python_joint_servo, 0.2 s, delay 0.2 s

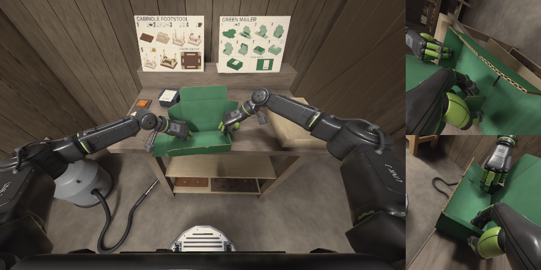R joints 77 35 -84 70 113 -65 -64, 541 -127 912, 0 0 -100, -1 100 0, 4, tips 16 45 120, 22 63 125, 6 64 124, -10 43 56, -22 42 51. L joints 66 42 -79 94 84 -43 -59, 538 99 890, 46 -2 -89, 7 100 2, 30, tips 15 -24 124, 23 -69 126, 6 -69 125, -10 -39 70, -21 -39 60. Torso joints 441. Base. Head 0 49. Camera 101 0 1408, 66 0 -75, 0 -100 0
right.servo_j([1.338, 0.609, -1.470, 1.227, 1.978, -1.134, -1.121])
right.gripper.move(0.004)
right.move_thumb(0.016, 0.045, 0.120)
right.move_index(0.022, 0.063, 0.125)
right.move_middle(0.006, 0.064, 0.124)
right.move_ring(-0.010, 0.043, 0.056)
right.move_little(-0.022, 0.042, 0.051)
left.servo_j([1.144, 0.738, -1.370, 1.637, 1.464, -0.755, -1.028])
left.gripper.move(0.030)
left.move_thumb(0.015, -0.024, 0.124)
left.move_index(0.023, -0.069, 0.126)
left.move_middle(0.006, -0.069, 0.125)
left.move_ring(-0.010, -0.039, 0.070)
left.move_little(-0.021, -0.039, 0.060)
torso.move(0.441)
base.move(0.000, 0.000, 0.000)
head.move(-0.002, 0.851)

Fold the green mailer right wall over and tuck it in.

right.servo_j([1.340, 0.613, -1.471, 1.237, 1.975, -1.131, -1.114])
right.gripper.move(0.000)
right.move_thumb(0.021, 0.072, 0.103)
right.move_index(0.021, 0.046, 0.118)
right.move_middle(0.005, 0.050, 0.117)
right.move_ring(-0.010, 0.044, 0.055)
right.move_little(-0.021, 0.041, 0.052)
left.servo_j([1.245, 0.776, -1.312, 1.749, 1.478, -0.871, -0.876])
left.move_thumb(0.014, -0.023, 0.124)
left.move_middle(0.005, -0.068, 0.125)
left.move_ring(-0.010, -0.040, 0.068)
left.move_little(-0.021, -0.039, 0.059)
head.move(0.000, 0.848)
